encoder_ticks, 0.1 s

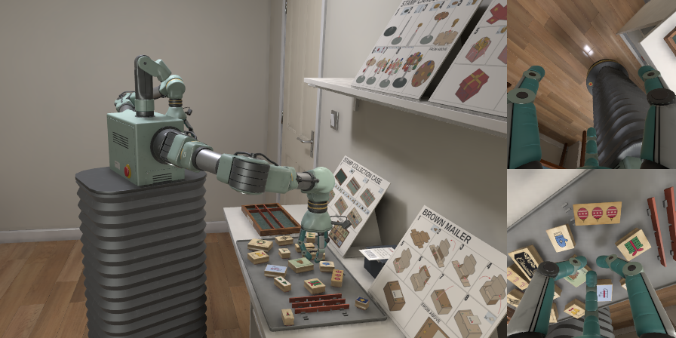R joints 65 93 -78 104 -120 91 -22, 325 -559 897, 0 -1 -100, -99 -12 0, 18, tips 0 -17 147, 15 8 147, -15 9 147. L joints 110 73 -78 133 -115 137 -27, 303 330 1114, 0 0 -100, 76 -65 0, 142, tips 0 82 147, 71 -41 147, -71 -41 147. Torso joints 375. Base. Camera -599 -1502 1507, 57 78 -25, 81 -58 2
2784,3106,1156,3236,686,3083,1802,18,0,-17,147,15,8,147,-15,9,147,3302,2875,1160,3561,735,3612,1739,142,0,82,147,71,-41,147,-71,-41,147,375,0,0,2048

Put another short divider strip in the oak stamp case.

2758,3164,1141,3113,764,3029,1645,18,0,-17,147,15,8,147,-15,8,147,3302,2874,1160,3561,734,3613,1738,142,0,82,147,71,-41,147,-71,-41,147,375,0,0,2048
